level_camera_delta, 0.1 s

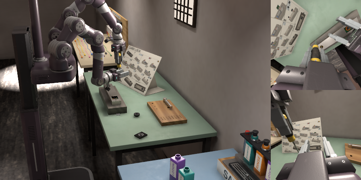R -76 726 2106, 73 0 68, 68 0 -73, 46. L -114 671 2199, 3 100 5, -58 6 -81, 31. Base. Camera 938, 0 38 93, 100 0 0

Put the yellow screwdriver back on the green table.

R456500540500484499500 L500500500500500500490 B500500500
